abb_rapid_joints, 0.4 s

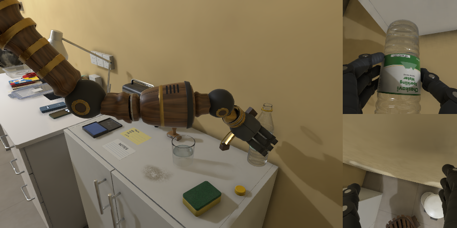R joints -9 114 142 -120 60 9, 461 -380 394, 52 -19 -83, -46 -88 -9, 126, tips 0 -75 145, 23 74 147, 0 74 147, -23 74 147. L joints 29 4 63 -15 -49 -64, 773 334 111, 68 26 -69, -36 93 -1, 54, tips 0 37 145, 23 -32 147, 0 -35 147, -23 -31 147. Torso joints 875. Camera 483 -252 503, 1 89 -45, 100 -1 0
T_ROB_R: MoveAbsJ [-9.3,113.9,142.3,-120.5,60.3,9.3], vmax, fine, tool0;
T_ROB_R: g_MoveTo 126.1;
T_ROB_R: Set_thumb [0.0,-75.3,145.1];
T_ROB_R: Set_index [23.0,73.6,146.7];
T_ROB_R: Set_middle [0.0,73.6,146.7];
T_ROB_R: Set_ring [-23.0,73.6,146.7];
T_ROB_L: MoveAbsJ [29.4,3.9,62.5,-15.1,-48.5,-63.5], vmax, fine, tool0;
T_ROB_L: g_MoveTo 53.9;
T_ROB_L: Set_thumb [0.0,36.7,144.6];
T_ROB_L: Set_index [23.0,-32.2,146.5];
T_ROB_L: Set_middle [0.0,-34.9,146.9];
T_ROB_L: Set_ring [-23.0,-30.8,146.5];
Set_torso [874.8];

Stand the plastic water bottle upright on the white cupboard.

T_ROB_R: MoveAbsJ [-8.9,112.8,142.3,-120.5,61.2,8.5], vmax, fine, tool0;
T_ROB_L: MoveAbsJ [31.2,3.9,55.2,-16.9,-43.0,-61.8], vmax, fine, tool0;
T_ROB_L: g_MoveTo 38.9;
T_ROB_L: Set_thumb [0.0,11.5,138.2];
T_ROB_L: Set_index [23.0,-18.8,143.7];
T_ROB_L: Set_middle [0.0,-19.6,144.1];
T_ROB_L: Set_ring [-23.0,-18.1,143.5];
